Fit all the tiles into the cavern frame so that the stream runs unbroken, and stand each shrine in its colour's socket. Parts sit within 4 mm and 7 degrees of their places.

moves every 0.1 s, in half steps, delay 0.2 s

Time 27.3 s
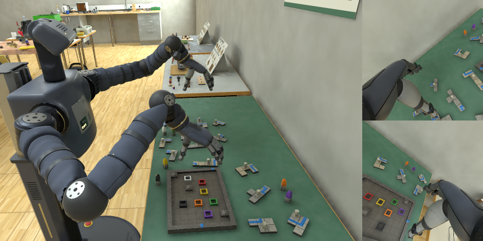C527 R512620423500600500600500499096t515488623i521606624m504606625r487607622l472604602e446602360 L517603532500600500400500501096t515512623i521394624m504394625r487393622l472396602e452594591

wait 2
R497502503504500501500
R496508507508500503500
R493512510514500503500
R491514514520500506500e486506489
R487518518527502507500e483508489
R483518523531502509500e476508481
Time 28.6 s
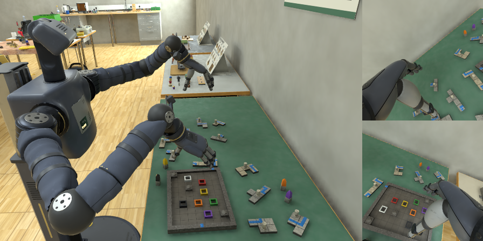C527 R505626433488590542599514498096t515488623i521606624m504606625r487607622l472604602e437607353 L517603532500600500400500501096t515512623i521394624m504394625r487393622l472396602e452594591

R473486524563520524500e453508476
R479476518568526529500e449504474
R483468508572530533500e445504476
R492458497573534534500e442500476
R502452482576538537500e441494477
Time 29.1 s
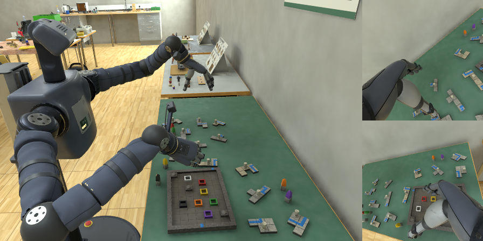C527 R498621442484546587591540495096t515488623i521606624m504606625r487607622l472604602e424609346 L517603532500600500400500501096t515512623i521394624m504394625r487393622l472396602e452594591

R512452463579544540500
R522454445580548542500
R529460427580552542500
R535470407580556544500
R537472398586558547500
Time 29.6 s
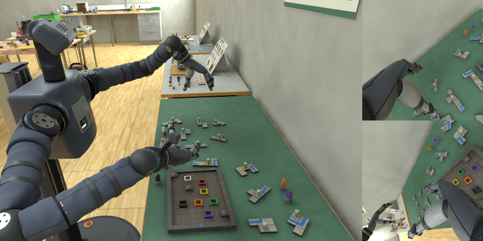C527 R503605432521474594569572505096t515488623i521606624m504606625r487607622l472604602e407605340 L517603532500600500400500501096t515512623i521394624m504394625r487393622l472396602e452594591

R543460421602550546500
R544442465617532542500
R541438502623514539500e549552516
R537442517624502538500e556556520
R530450521624496538500e559558526
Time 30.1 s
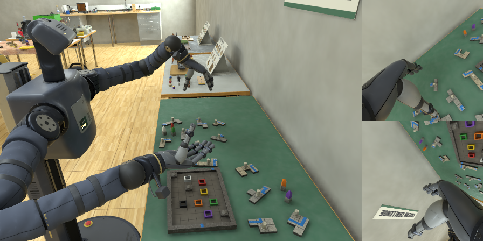C527 R516592411572436527543571556096t515488623i521606624m504606625r487607622l472604602e407608341 L517603532500600500400500501096t515512623i521394624m504394625r487393622l472396602e452594591

R522462523623490539500e559556531
R518474527620486542500e556552534
R514484528616484543500e552544536
R511496517613488546500e544534533
R509512489602502552500e530518521
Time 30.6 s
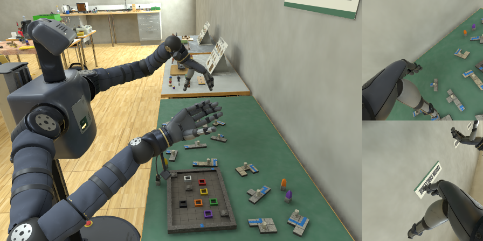C527 R524583415593475473524486596096t515488623i521606624m504606625r487607622l472604602e423622350 L517603532500600500400500501096t515512623i521394624m504394625r487393622l472396602e452594591

R502528462582514554500e513496504
R492540452566520556500e501482493
R482546453556522554500
R473554462549522553500
R466566469545522554500
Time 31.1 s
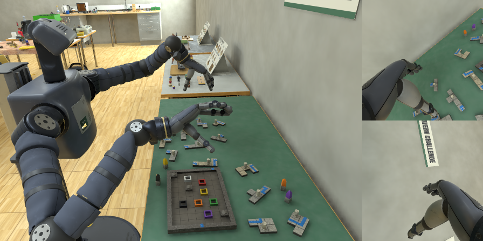C527 R524593409584546473553437556096t515488623i521606624m504606625r487607622l472604602e426621351 L517603532500600500400500501096t515512623i521394624m504394625r487393622l472396602e452594591

R461578477539522554500
R455584483534522554500
R452580486528520551500e492508500
R451572490524518547500e492512500
R451560493521518541500e493510501
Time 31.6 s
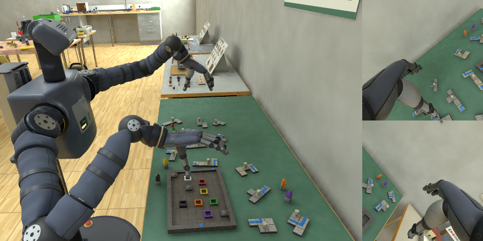C527 R512615402544589485589459520096t515488623i521606624m504606625r487607622l472604602e423621350 L517603532500600500400500501096t515512623i521394624m504394625r487393622l472396602e452594591

R452548494517516537500e494506500
R458538497513512533500e496508501
R466530497508510526500
R473522498506508520500
R479514498504504513500
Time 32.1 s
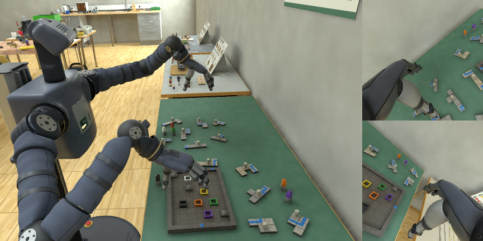C527 R498629401509600497600491502096t515488623i521606624m504606625r487607622l472604602e421623350 L517603532500600500400500501096t515512623i521394624m504394625r487393622l472396602e452594591

R489508500503502509500
R496502499
hold
hold
hold
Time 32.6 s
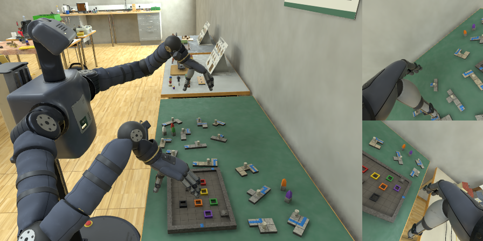C527 R494632400500600500600500499096t515488623i521606624m504606625r487607622l472604602e420623349 L517603532500600500400500501096t515512623i521394624m504394625r487393622l472396602e452594591

R500498500 L500496500
R500490500e501494501 L500488500e500490500
R500478500e501480501 L500478500e500478500
R500464500e501468501 L497466500e500466500
R499454501e503460500 L497456500e501458499
R499450501e506458500 L500450500e503456497
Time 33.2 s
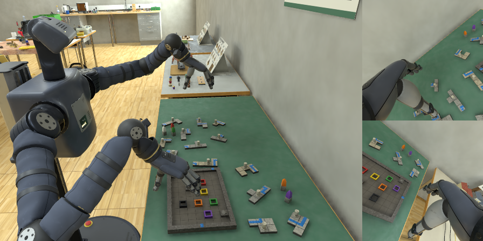C527 R494629400500600500600500499096t515488623i521606624m504606625r487607622l472604602e421619350 L517600532500600500400500501096t515512623i521394624m504394625r487393622l472396602e452590591

R500458500e503462500 L500458500e501462499
R501464499e500464500 L500462500e500464500
R500466500e499464501 L500464500e500464500
R500462500e497460500 L500462500e500460500
R500456500e500456500 L500458500e500456500
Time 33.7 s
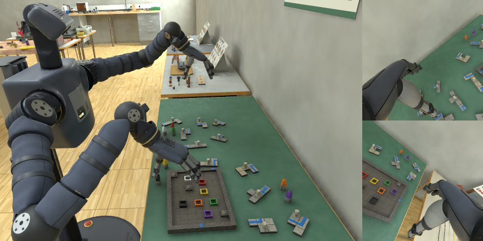C527 R494618400500600500600500499096t515488623i521606624m504606625r487607622l472604602e422610350 L517589532500600500400500501096t515512623i521394624m504394625r487393622l472396602e453581590

R500456500e500458500 L499458501e500458500
R499458501e500458500 L499458501e499458501
R499458501e500458500 L500458500e500458500
R500458500e500458500 L500458500e500458500
R500460500e499458499 L500460500e500458500
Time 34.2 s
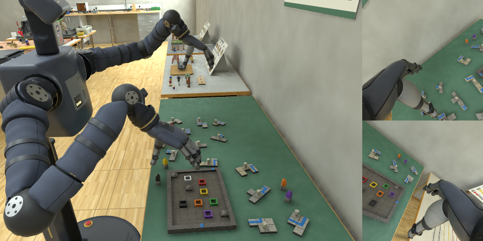C527 R494606400500600500600500499096t515488623i521606624m504606625r487607622l472604602e422599350 L517577532500600500400500501096t515512623i521394624m504394625r487393622l472396602e452569591

R500460500e499460499 L500460500e500460500
R500460500e500460500 L500460500e500460500
R500466500e496462499 L500466500e499462501
R500476500e493468499 L500476500e497470503
hold
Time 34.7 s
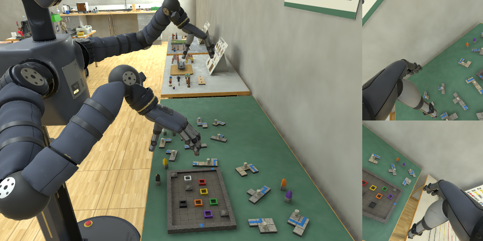C527 R494594400500600500600500499096t515488623i521606624m504606625r487607622l472604602e421585350 L517565532500600500400500501096t515512623i521394624m504394625r487393622l472396602e452556591

hold
hold
L500496500
hold
hold
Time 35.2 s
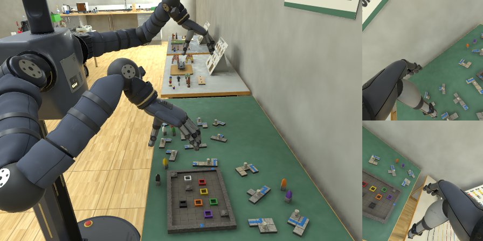C527 R494592400500600500600500499096t515488623i521606624m504606625r487607622l472604602e421583350 L517563532500600500400500501096t515512623i521394624m504394625r487393622l472396602e452554591

Li499500500m500504500
Li498500500m500524497r500516501l500505502
Li496500500m501551480r500543492l502529507
Li495500500m502555456r502562465l506558491
Lm502535456r503549448l507559464
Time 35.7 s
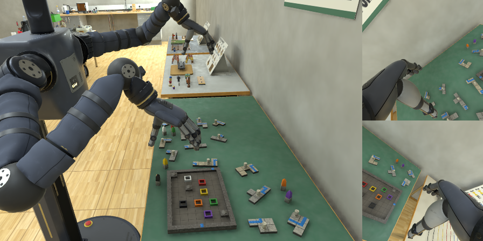C527 R494592400500600500600500499096t515488623i521606624m504606625r487607622l472604602e421583350 L517563532500600500400500501096t515512623i520394624m504401625r488396622l472397603e452554591

Lm501513473r503523457l505534455
Lr501504479l501507468
Lm500501495l500499486
Lt500498501i500502501r500500496l500500494
R496498499500498500500 L497510506500498500500t500490501i500511501
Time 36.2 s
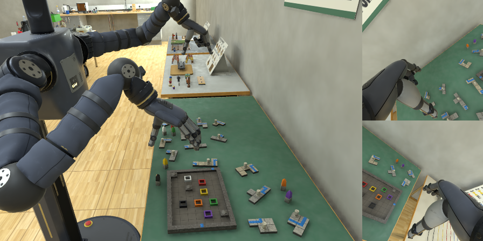C527 R494592400500600500600500499096t515488623i521606624m504606625r487607622l472604602e421583350 L517563532500600500400500501071t515512623i515396624m506456578r490460570l478461564e452554591

R489498494500496500500 L493526513500492500500t500488501i500512501
R472500483500486500500 L483548534500480500500t500487501i500512500
R454500470500476500500 L471566559500466500500i500510500
R449498469500476500500e403430456 L467558561500464500500i500511500
R455498474500480500500e414434467 L473540549500472500500t500497498i500511500
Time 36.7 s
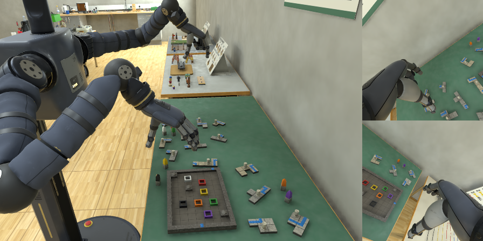C527 R490592398500600500600500506096t515488623i521606624m504606625r487607622l472604602e410578344 L515571538500600500400500490050t515498627i515410626m506456575r490460567l478461560e446558596

R463500480500480500500e435478485 L480532542500476500500t500492499i500511500
R468500481500480500500e460532505 L481532541500476500500t500490500i500512500
R468500479501482501500e473570518 L481532541501476501500t500489500i500512500
R454500470501478501500e469588528 L474538554501468501500t500489500i500506500
R430500454499466501500e459592538 L461556578500454500500t500490500i500506500
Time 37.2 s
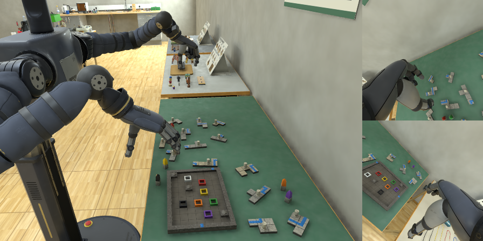C527 R478592391501600500596500526096t515488623i521606624m504606625r487607622l472604602e395578342 L508582551500600500407500464031t515489624i515428626m506456574r490460567l478461560e436561603

R410504446499456501500 L450570600500442500500t500490500
R403516441499450501500 L444576609500436500500t500492500i500503499
R400532439499448501500e419538535 L444580611500434500500t501487497i502515495m500500498r500499498l501500499
R403554439500448503500e395502525 L446580613500434500500t500497500i500501500m500501500r500499500l501500500
R408570441500452503500e390480522 L448580607501436501500t500492498i500507498m500500499r500500499
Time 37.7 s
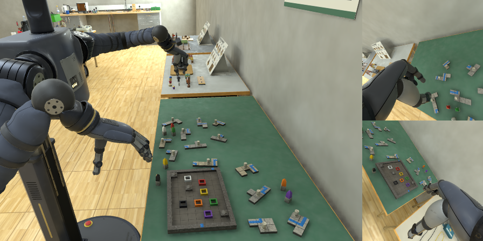C527 R457594377502600500580499560096t515488623i521606624m504606625r487607622l472604602e378599353 L495600576501600500435500424013t515474625i516436625m506456574r490460566l478461559e417562612

R423576450500460503500e405476521 L454580590501446501500t499504501i498493502m500500501r500500501
R441570463499470501500e439490521 L467580569500460500500t499501501
R466550480499482501500 L481582541500476500500
R487530490499492501500 L493582518501488501500
R497514497 L500580506
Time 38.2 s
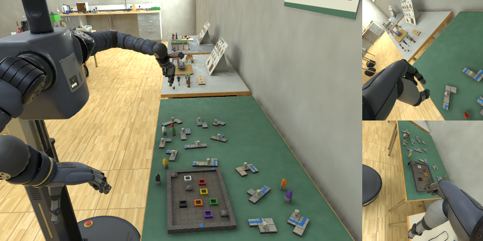C527 R437610365501600500554499584096t515488623i521606624m504606625r487607622l472604602e358596358 L483620599501600499477500403007t515470624i515439625m506456574r490460566l479461559e408560614

L500580500
L499580499
R499500499 L500580500e518526490
L500580500e520528489
L501580499e518534487
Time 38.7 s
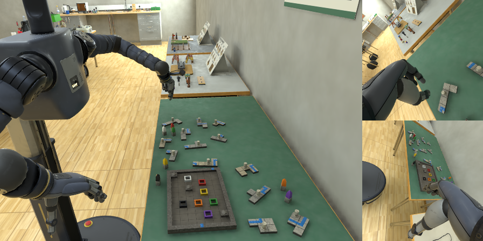C527 R435614364501600500551500586096t515488623i521606624m504606625r487607622l472604602e357597360 L482642601500600500482500402009t515470625i515437625m506456574r490460566l479461559e411567613

L501582499e520536486
L500574500
L500554500
L500532500
L500514500
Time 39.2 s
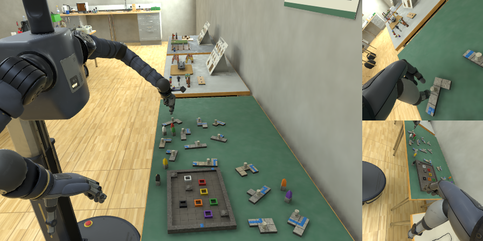C527 R435615363501600500551500586096t515488623i521606624m504606625r487607622l472604602e357597360 L483666601500600500482500402009t515470625i515437625m506456574r490460566l479461559e417577608

R500500500
hold
hold
L500520500
L501538499
L500530497
